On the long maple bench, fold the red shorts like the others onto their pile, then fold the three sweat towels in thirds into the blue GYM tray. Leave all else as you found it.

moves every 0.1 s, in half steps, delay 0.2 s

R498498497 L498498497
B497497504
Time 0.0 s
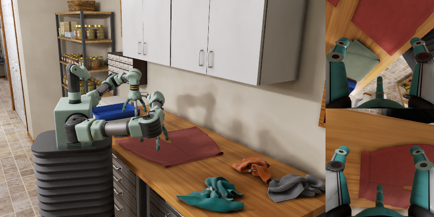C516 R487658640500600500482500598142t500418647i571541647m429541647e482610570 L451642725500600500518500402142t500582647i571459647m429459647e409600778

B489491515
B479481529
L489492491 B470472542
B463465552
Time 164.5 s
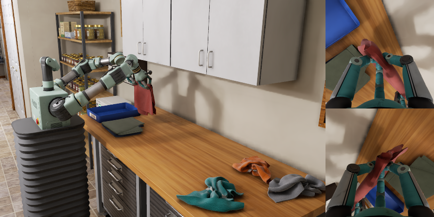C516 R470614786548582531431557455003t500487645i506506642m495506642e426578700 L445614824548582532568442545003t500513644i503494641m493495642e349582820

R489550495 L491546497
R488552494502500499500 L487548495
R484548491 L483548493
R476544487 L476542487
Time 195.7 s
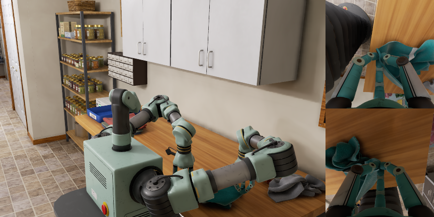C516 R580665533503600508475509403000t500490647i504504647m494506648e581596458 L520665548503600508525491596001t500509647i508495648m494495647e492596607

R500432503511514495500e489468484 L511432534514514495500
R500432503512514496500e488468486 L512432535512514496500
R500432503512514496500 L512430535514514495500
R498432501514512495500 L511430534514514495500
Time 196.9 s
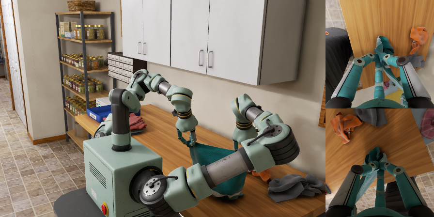C516 R580626535521593532453538420000t500490647i504504647m495506648e574578446 L527626567521592532547462580000t500509647i505494647m495494647e471566603

R487430495515518490500 L509430523516518489500
R487428495515518490500 L509428523516518489500
R485428496515516490500 L508428521515516490500
R486428498515514490500 L508428519514514488500
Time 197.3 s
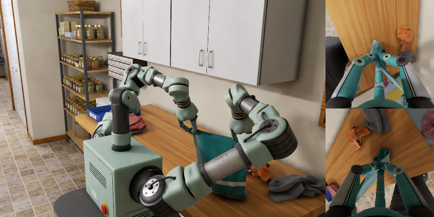C516 R579615534530588538448548429000t500490647i505504647m495506648e570573443 L529615572529588538552452571000t500509647i505494647m495495647e463560600

R488428496514514488500 L509428516514514488500
R489426498511512488500 L508426514512512486500
R489426495511512488500 L508426514511510488500
R489426495511512488500 L508426514511510488500
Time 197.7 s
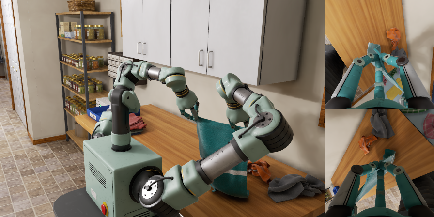C516 R577600534541581543445559441000t500490647i505504647m495506647e566567441 L532600576540581543555441559000t500509647i505494646m495495647e456556599

R489426495511510488500 L509426513511512488500
R489426495508510487500 L508426511511512488500
R489424495510510486500 L507426510510510486500
R489424495511512488500 L507424510510510486500
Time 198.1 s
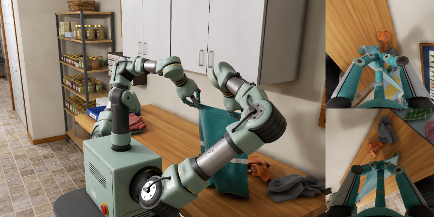C516 R575586533550574545446567450000t500490647i505504647m495506647e560560441 L534586579550574545554433551000t500509647i505494646m495495647e451553597

R489424495511512488500 L507424510511512488500
R489424495511512488500e461468503 L506422508511512488500
R490424492511510488500 L507424507511510488500
R488426494509510489500 L506426505510510486500
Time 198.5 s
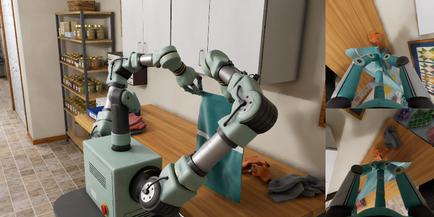C516 R574572532559567545448574458000t500490647i505504647m495506647e554554441 L536572582559567546552426542000t500509647i505494646m495495647e447551595

R491436494508510490500 L506436501509508489500
R493452497506508491500 L503452500507506493500
R496472498 L502472499504504495500
L500488500
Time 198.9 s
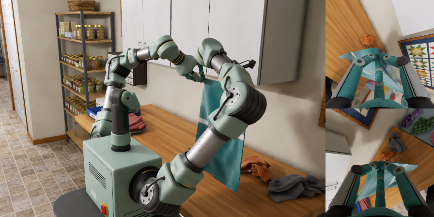C516 R573558532567560545451580466000t500490648i505503647m495506647e546549441 L538558583567559545548419534000t500509647i505494646m495495647e445549593

L499496498
hold
hold
hold
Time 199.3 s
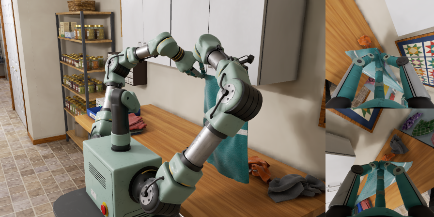C516 R573555531569557544452582468000t500490648i505503647m495506647e545547441 L539555583569557545547418532000t500509647i505494646m495495647e445549593

hold
R498498497
R498498497
L498498497
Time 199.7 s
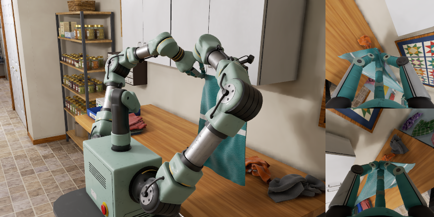C516 R573555531569557544452582468000t500490648i505503647m495506647e545547441 L539555583569557545547418532000t500509647i505494646m495495647e445549593

hold
hold
hold
hold
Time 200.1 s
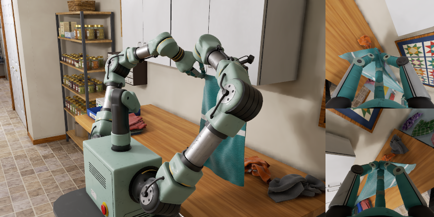C516 R573555531569557544452582468000t500490648i505503647m495506647e545547441 L539555583569557545547418532000t500509647i505494646m495495647e445549593

hold
hold
hold
hold
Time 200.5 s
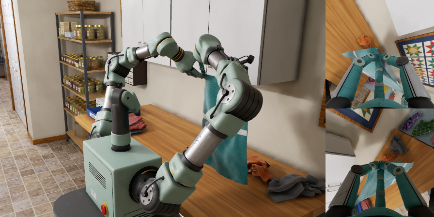C516 R573555531569557544452582468000t500490648i505503647m495506647e545547441 L539555583569557545547418532000t500509647i505494646m495495647e445549593

hold
hold
hold
hold
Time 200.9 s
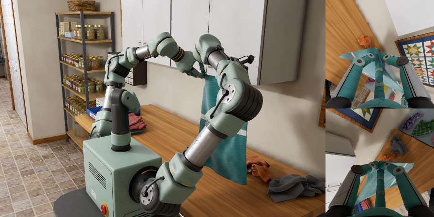C516 R573555531569557544452582468000t500490648i505503647m495506647e545547441 L539555583569557545547418532000t500509647i505494646m495495647e445549593

hold
hold
hold
hold
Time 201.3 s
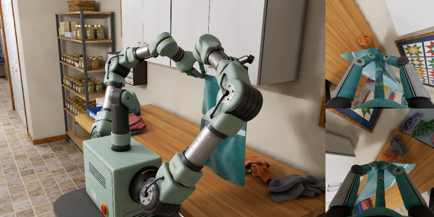C516 R573555531569557544452582468000t500490648i505503647m495506647e545547441 L539555583569557545547418532000t500509647i505494646m495495647e445549593

hold
hold
hold
hold
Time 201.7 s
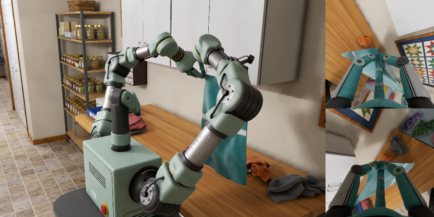C516 R573555531569557544452582468000t500490648i505503647m495506647e545547441 L539555583569557545547418532000t500509647i505494646m495495647e445549593

hold
hold
hold
hold
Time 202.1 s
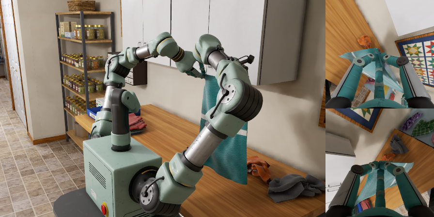C516 R573555531569557544452582468000t500490648i505503647m495506647e545547441 L539555583569557545547418532000t500509647i505494646m495495647e445549593

hold
hold
hold
hold
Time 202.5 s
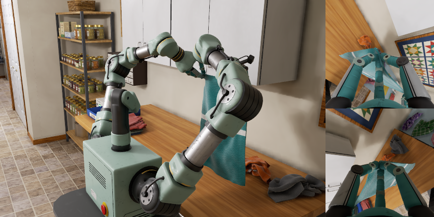C516 R573555531569557544452582468000t500490648i505503647m495506647e545547441 L539555583569557545547418532000t500509647i505494646m495495647e445549593

hold
hold
hold
hold
